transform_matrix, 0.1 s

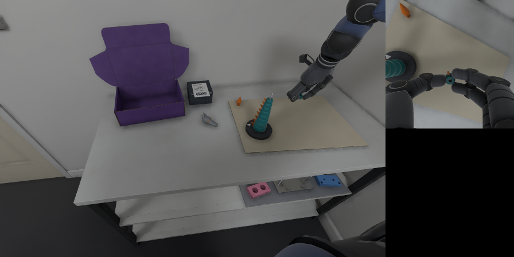R 629 -577 148, 25 -10 -96, 20 -97 16, 10, tips 0 -18 159, 15 13 161, -15 15 161. Base. Camera 132 -25 594, 67 -14 -73, -21 -98 -1
matrix: 0.946 0.203 0.255 0.629 0.235 -0.966 -0.104 -0.577 0.225 0.158 -0.961 0.148; gripper: 0.010; thumb: 0.000 -0.018 0.159; index: 0.015 0.013 0.161; middle: -0.015 0.015 0.161
base: 0.000 0.000 0.000

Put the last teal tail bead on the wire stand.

matrix: 0.916 0.326 0.234 0.620 0.350 -0.934 -0.070 -0.534 0.196 0.146 -0.970 0.184; gripper: 0.000; thumb: 0.000 -0.013 0.156; index: 0.015 0.009 0.159; middle: -0.015 0.009 0.158
